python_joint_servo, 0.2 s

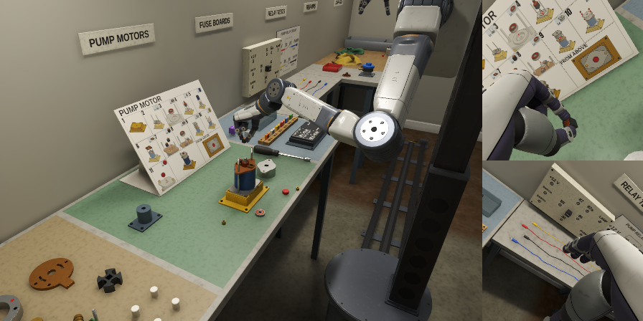R joints -47 65 93 129 93 -98 14, 305 -470 494, 0 0 -100, 100 0 0, 96, tips 15 -12 123, 21 106 124, 4 106 125, -13 107 122, -28 104 102. L joints -2 42 -11 113 21 -59 31, 507 329 145, 12 0 -99, -99 -5 -12, 0, tips 15 -36 124, 16 -58 125, 6 -45 63, -10 -42 56, -22 -41 51. Torso joints 898. Camera 5 1210 608, 44 -76 -48, -86 -51 0
right.servo_j([-0.818, 1.141, 1.619, 2.244, 1.627, -1.711, 0.247])
right.gripper.move(0.096)
right.move_thumb(0.015, -0.012, 0.123)
right.move_index(0.021, 0.106, 0.124)
right.move_middle(0.004, 0.106, 0.125)
right.move_ring(-0.013, 0.107, 0.122)
right.move_little(-0.028, 0.104, 0.102)
left.servo_j([-0.034, 0.742, -0.187, 1.977, 0.360, -1.033, 0.538])
left.gripper.move(0.000)
left.move_thumb(0.015, -0.036, 0.124)
left.move_index(0.016, -0.058, 0.125)
left.move_middle(0.006, -0.045, 0.063)
left.move_ring(-0.010, -0.042, 0.056)
left.move_little(-0.022, -0.041, 0.051)
torso.move(0.898)

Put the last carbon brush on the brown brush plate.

right.servo_j([-0.819, 1.140, 1.618, 2.245, 1.626, -1.710, 0.246])
left.servo_j([-0.051, 0.891, -0.179, 1.990, 0.592, -0.901, 0.389])
left.move_thumb(0.016, -0.049, 0.120)
left.move_index(0.018, -0.048, 0.122)
left.move_little(-0.021, -0.041, 0.051)
